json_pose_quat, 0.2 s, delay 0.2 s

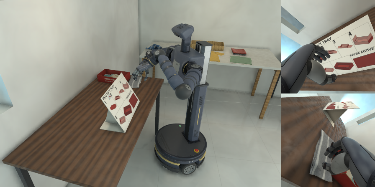R 298 -452 851, 38 4 -93, 44 87 21, 18, tips 15 30 124, 21 64 125, 4 64 125, -13 64 122, -28 66 110. L 460 170 1096, 13 -3 -99, -97 22 -14, 52, tips 15 -13 124, 21 -80 125, 4 -80 125, -13 -80 122, -28 -82 110. Base. Camera 753 1400 1703, -20 -84 -50, -97 24 -1
{"right": {"position": [0.298, -0.452, 0.851], "rotation": [0.182, 0.244, 0.950, 0.066], "gripper": 0.018, "thumb": [0.015, 0.030, 0.124], "index": [0.021, 0.064, 0.125], "middle": [0.004, 0.064, 0.125], "ring": [-0.013, 0.064, 0.122], "little": [-0.028, 0.066, 0.110]}, "left": {"position": [0.460, 0.170, 1.096], "rotation": [0.043, -0.623, 0.780, -0.054], "gripper": 0.052, "thumb": [0.015, -0.013, 0.124], "index": [0.021, -0.080, 0.125], "middle": [0.004, -0.080, 0.125], "ring": [-0.013, -0.080, 0.122], "little": [-0.028, -0.082, 0.110]}, "base": [0.000, 0.000, 0.000]}

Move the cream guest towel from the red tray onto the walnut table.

{"right": {"position": [0.303, -0.433, 0.874], "rotation": [0.156, 0.251, 0.954, 0.046], "gripper": 0.021, "thumb": [0.015, 0.028, 0.124], "middle": [0.004, 0.065, 0.125], "ring": [-0.013, 0.066, 0.122], "little": [-0.028, 0.068, 0.110]}, "left": {"position": [0.460, 0.171, 1.096], "index": [0.021, -0.079, 0.125], "ring": [-0.013, -0.079, 0.122], "little": [-0.028, -0.082, 0.109]}, "base": [0.000, 0.000, 0.001]}
